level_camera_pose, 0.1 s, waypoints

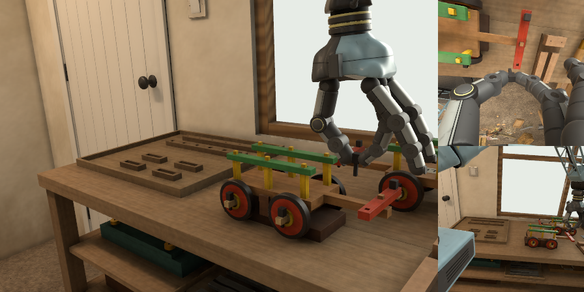R 199 184 602, 5 100 -5, 78 -7 -62, 6, tips 0 -15 175, 30 95 176, 0 14 178, -30 95 176. Camera 1181, -2 26 97, 100 6 0
R550546400505600495578493438006t500500500i500500500m500500500r500500500

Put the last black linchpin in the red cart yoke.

R552555394506600494572492431000t500517493m500473486
